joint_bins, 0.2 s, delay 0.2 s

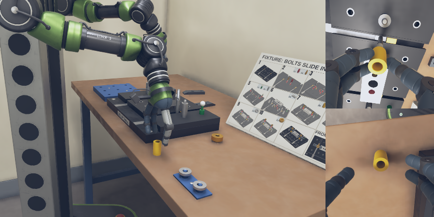R joints -14 -28 107 -41 -75 -91, 291 -240 65, 0 0 -100, -41 91 0, 70, tips 0 -44 145, 12 43 147, -12 43 147. L joints -28 -34 128 -32 -73 -119, 286 171 167, -2 -3 -100, 87 49 -3, 14, tips 0 16 145, 12 -16 146, -12 -15 147. Torso joints 795. Base. Camera 250 -1009 413, 6 94 -33, 100 -5 5

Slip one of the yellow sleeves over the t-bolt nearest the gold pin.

128 128 128 128 128 128 143 128 128 128 128 128 128 128 128 128 128 128 123 127 132 130 0 128 128 128 128 128 128 128 128 128 128 128 128 128
